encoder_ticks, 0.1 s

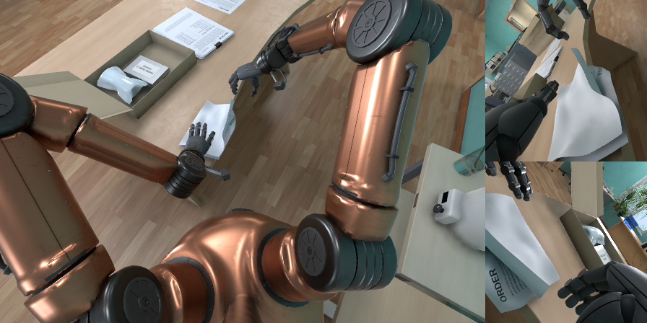R joints 13 44 2 89 -147 -40 75, 550 -158 842, 4 9 -100, 40 91 10, 44, tips 13 11 105, 18 67 106, 3 67 105, -11 68 102. L joints 11 54 34 145 31 -72 -49, 387 13 798, 21 -4 -98, -96 20 -22, 25, tips 47 -87 62, 22 -121 81, 3 -128 85, -15 -122 82. Torso joints 33. Camera 41 -16 1401, 43 -12 -90, -26 -97 0
2197,2544,2076,3062,377,1597,2896,44,13,11,105,18,67,106,3,67,105,-11,68,102,2177,2662,2435,3694,2401,1232,1491,25,47,-87,62,22,-121,81,3,-128,85,-15,-122,82,33

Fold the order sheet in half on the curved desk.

2198,2544,2077,3062,377,1597,2895,44,13,11,105,18,67,106,3,67,105,-11,68,102,2255,2632,2395,3716,2233,1358,1432,25,47,-87,62,23,-122,81,3,-128,85,-14,-121,82,33
